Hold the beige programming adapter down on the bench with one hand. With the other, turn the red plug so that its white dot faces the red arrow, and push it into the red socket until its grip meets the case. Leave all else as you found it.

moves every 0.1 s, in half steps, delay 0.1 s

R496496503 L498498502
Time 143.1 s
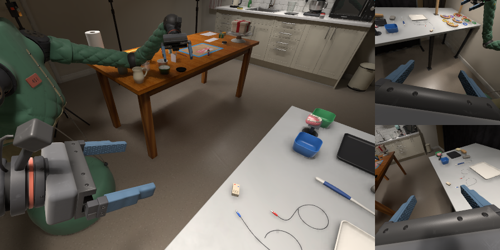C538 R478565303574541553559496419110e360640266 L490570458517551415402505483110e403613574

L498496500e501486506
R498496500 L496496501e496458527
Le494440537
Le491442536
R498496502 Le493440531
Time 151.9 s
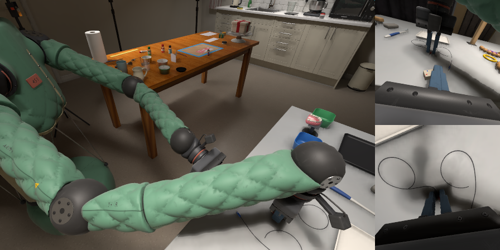C538 R562622307500600500427500432013e439597303 L536616322570523432430500428000e428609466

R498498500 L500522502
R498498500500500500497 L500526502
hold
hold
hold
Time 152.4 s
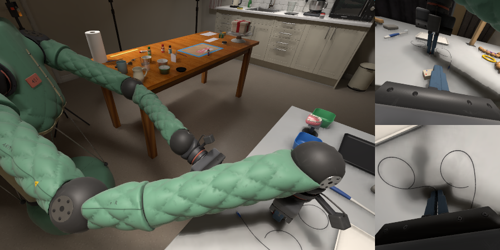C538 R562622307500600500427500432004e439597304 L536616322570520432430500428000e428611465

hold
R499482504500490498497
R497468509500480498500
R494470515500470500500
R493484521500466500500
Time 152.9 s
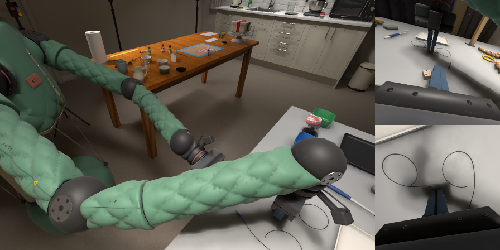C538 R562618308501600500434500425004e439596303 L536616322570520432430500428000e427611465

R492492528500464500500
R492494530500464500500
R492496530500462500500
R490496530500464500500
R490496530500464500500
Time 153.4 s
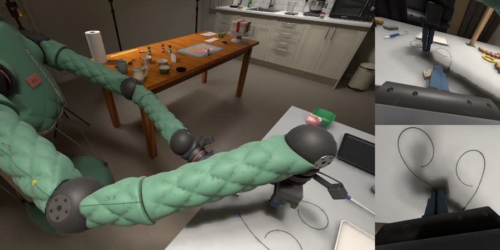C538 R560617316500600500464500407004e439596302 L536616322570520432430500428000e427611465

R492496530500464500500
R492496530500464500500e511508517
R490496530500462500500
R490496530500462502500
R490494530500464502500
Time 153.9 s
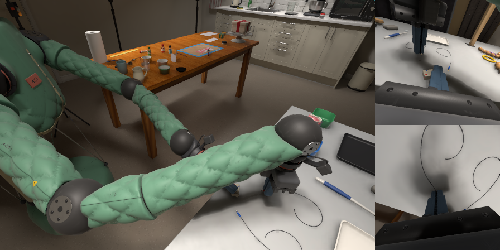C538 R558617324500600499499499400004e438597302 L536616322570520432430500428000e427611465

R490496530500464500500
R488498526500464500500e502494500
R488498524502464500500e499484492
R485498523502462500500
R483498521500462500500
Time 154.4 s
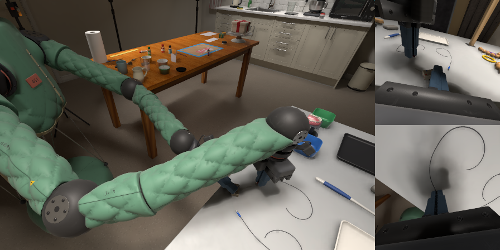C538 R555617331500600500534500406004e437595299 L536616322570520432430500428000e427611465

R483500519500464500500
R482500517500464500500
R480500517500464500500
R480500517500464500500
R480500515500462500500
